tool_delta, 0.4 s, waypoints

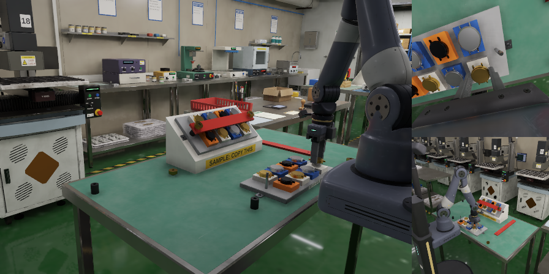R 387 346 1022, 0 100 0, 68 0 73, 40. Base. Camera 404, 1 27 96, 100 -3 0

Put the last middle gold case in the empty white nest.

R500500514500500499489 B500500500
